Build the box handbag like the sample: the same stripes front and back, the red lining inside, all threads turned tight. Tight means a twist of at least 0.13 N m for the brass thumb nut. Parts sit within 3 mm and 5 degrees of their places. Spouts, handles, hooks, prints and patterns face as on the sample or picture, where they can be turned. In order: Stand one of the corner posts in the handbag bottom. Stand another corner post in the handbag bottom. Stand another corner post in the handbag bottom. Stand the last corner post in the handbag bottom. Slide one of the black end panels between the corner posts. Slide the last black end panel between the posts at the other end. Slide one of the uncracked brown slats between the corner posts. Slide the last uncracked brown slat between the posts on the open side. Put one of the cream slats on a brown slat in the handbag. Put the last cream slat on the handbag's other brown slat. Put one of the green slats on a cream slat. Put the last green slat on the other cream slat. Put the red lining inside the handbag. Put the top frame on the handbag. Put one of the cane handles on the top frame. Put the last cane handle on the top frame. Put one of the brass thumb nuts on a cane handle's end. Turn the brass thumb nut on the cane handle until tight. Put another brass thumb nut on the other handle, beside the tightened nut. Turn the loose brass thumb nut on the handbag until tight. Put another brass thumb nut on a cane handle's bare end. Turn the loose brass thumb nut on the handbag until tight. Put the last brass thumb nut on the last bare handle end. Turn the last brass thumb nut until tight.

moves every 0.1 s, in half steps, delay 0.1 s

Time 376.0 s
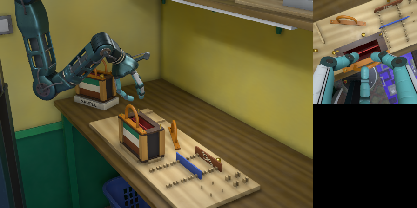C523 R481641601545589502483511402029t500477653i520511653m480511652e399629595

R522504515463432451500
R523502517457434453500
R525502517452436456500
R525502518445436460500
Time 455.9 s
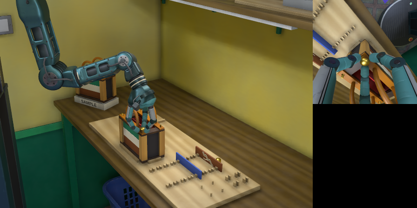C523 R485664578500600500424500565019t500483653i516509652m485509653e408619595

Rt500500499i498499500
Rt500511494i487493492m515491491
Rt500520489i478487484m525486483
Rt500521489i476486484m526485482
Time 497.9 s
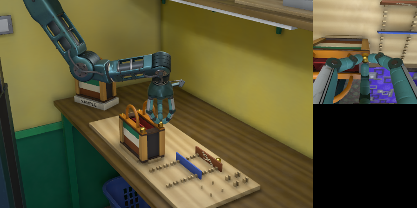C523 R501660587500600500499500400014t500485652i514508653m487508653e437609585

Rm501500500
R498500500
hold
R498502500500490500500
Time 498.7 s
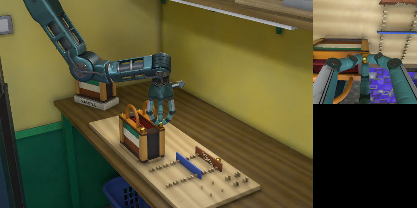C523 R501661587500600499485499401013t500485653i512507652m487508653e435610586

R496510501500618500500i501501501
R496506501502620500500t500501500
R498500500502616500500
R498496500500550500500
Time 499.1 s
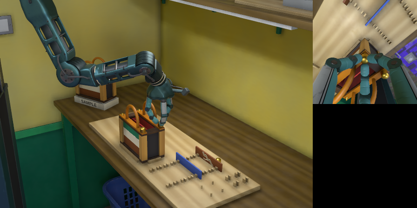C523 R501661587500600500416500446014t500484653i513507653m487507653e423616590

R498494500500458500500m501500499
R500494498500402500500
R500496498500384500500
R502502500500382500500m499500500
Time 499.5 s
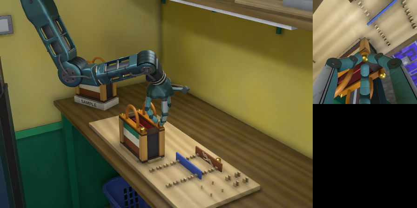C523 R501660587500600499455499411013t500485653i513508653m488507652e430613587

R502506501502386500500
R502510501502452500500
R500512502500544502500
R498510500499602502500t500499500i499500499
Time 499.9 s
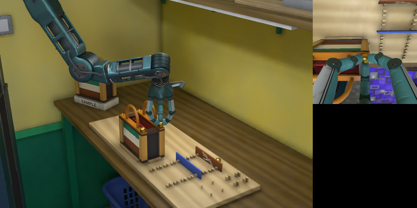C523 R501661587500600500485500401013t500486652i513508653m487508652e435610586

R496510499500618500500m501500501
R498506499500620498500
R498500500500618500500
R498496500500552500500i498499500
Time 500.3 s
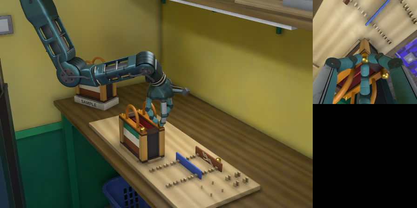C523 R501661587499600500416499446014t500485652i514508652m488507653e423616590

R500492500500458498500
R500492498500402498500
R502496500500386500500
R502502500500382500500i500500499
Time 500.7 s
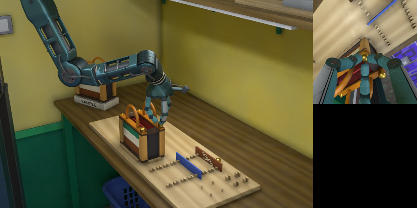C523 R501660587500600499455499411012t500485652i512507653m487507653e430613587

R502506500502384500500i501500500
R502510501502452500500
R500512502500544500500
R498512500500602500500
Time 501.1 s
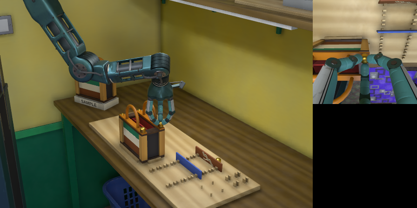C523 R501661587500600499485500401013t500485652i512507652m487508653e435610586

R498510500500618500500i501501501m500500499
R498506500500622502500
R498502500500618500500t500501500
R500496500500552498500
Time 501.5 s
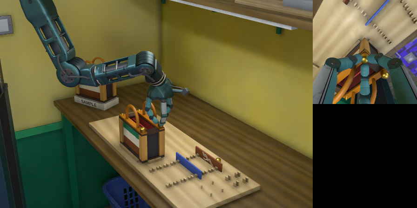C523 R501661587499600500416499446013t500485652i513507652m487507652e423616590

R498492500500458498500
R498494499500402500500t500501500
R501496498500384500500
R504502499500382500500
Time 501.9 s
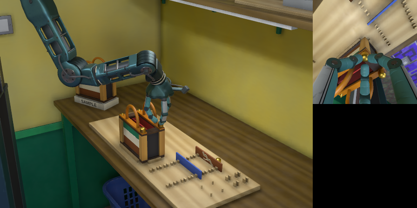C523 R501660587500600499455499411013t500486652i513508653m487507652e430613587

R504506501500386500500
R502510501502452500500i499500500
R500512500500544500500t500499500
R496510499500602500500
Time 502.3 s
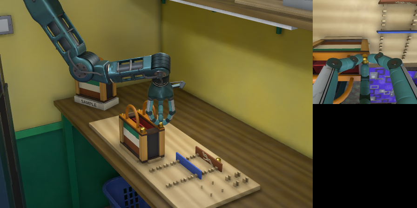C523 R501661587500600499486499401013t500486652i513508653m487508652e435610586

R496510499500620500500
R498506500500622500500m501500501
R498500500500618500500i499499499
R498496500500552500500
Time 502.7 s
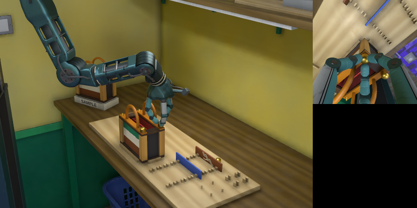C523 R501661587499600500416499446014t500485652i513508653m487507653e423616590

R498492500500458500500
R500492500500400500500
R501496498501384498500
R501502498502384500500
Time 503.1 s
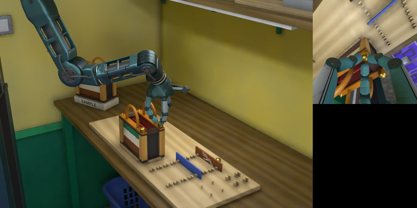C523 R501660587500600499455499411013t500485652i513507652m487507653e430613587

R502508500500386500500
R502510501500452500500
R500512502500544500500
R498510500500602500500i501500501
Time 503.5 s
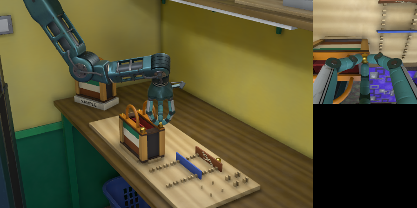C523 R501661587500600499486499401013t500485652i512507652m487508653e435610586

R498510500500620500500
R498506500500622500500t500501500m500500499
R498500500500618500500
R500496500500552498500
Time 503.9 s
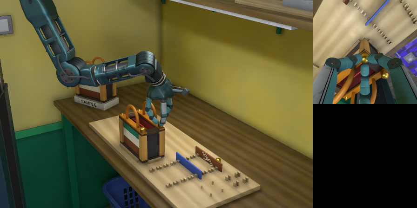C523 R501661587499600500416499446013t500484653i513507652m487507652e423616590

R500494500500458498500
R500494498500402500500
R500496498502384500500t500501500
R502500500502382500500m500500501
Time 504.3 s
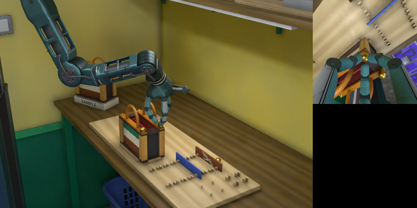C523 R501660587500600499455499411013t500486652i513508653m487507652e430613587

R502506501500384500500
R502510501500452500500
R500512502500544500500t500499500
R498512499500602500500
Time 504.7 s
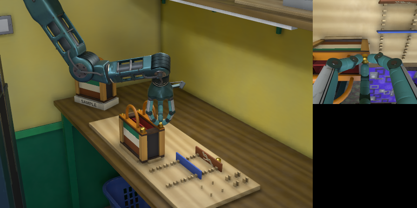C523 R501661587500600499486499401013t500486652i513508653m487508653e435610586

R498510499500620500500
R498506500500622500500m501500499
R498500500500618500500
R498496500500550500500
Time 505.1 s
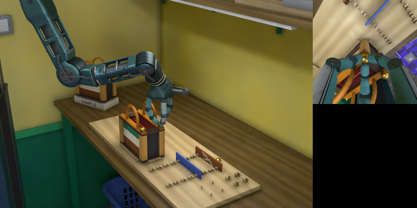C523 R501661587499600500416499446013t500485652i513508653m487507652e423616590

R498494500500458498500i499499499
R500494498500402500500
R501496498502386500500
R502500500502382500500m500500501
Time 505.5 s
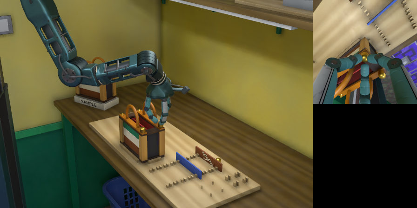C523 R501660587499600499455499411013t500485653i513507652m488507652e430613587

R502504501500382500500
R502502501500416500500
R500500502502464500500i501500501
hold
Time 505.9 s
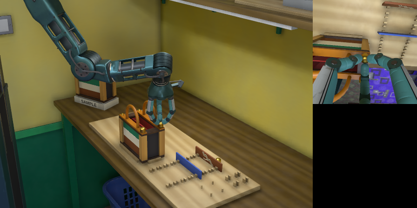C523 R501661587500600500513500401013t500485653i512507652m487507653e439608585

R500500500500500500500
hold
R500502500500502500500
R500506500498536500500
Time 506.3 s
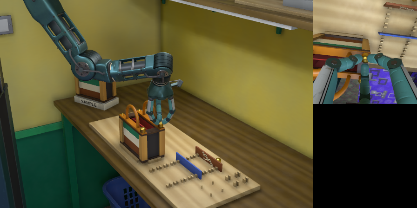C523 R501660587500600500513500401013t500485653i513507653m487507653e439608585

R502512500498582500500
R500512498500610500500
R498510499500618500500
R498506500500618500500t500501500m501500499
